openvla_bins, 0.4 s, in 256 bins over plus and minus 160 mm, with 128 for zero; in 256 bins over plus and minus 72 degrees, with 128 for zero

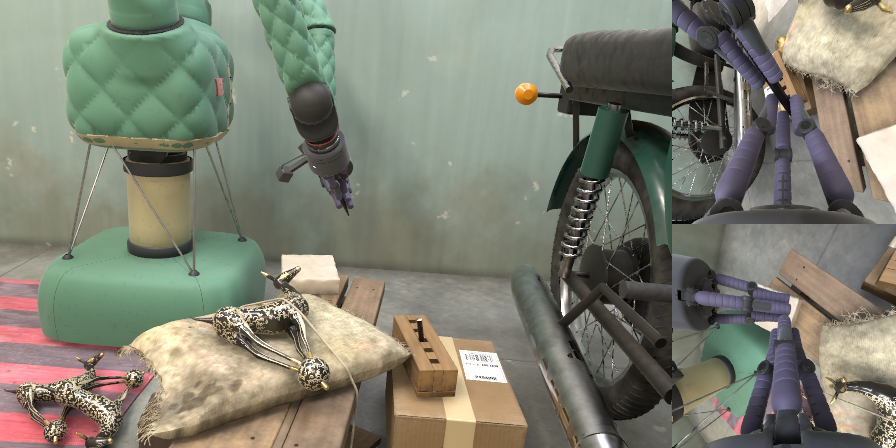R 6 -69 1166, 20 58 79, 80 37 -48, 9. L 19 -50 1206, 22 76 -61, -94 32 6, 16. Camera 706, 5 -96 -27

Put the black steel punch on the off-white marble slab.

128 128 128 128 128 128 85 128 128 128 128 128 128 0
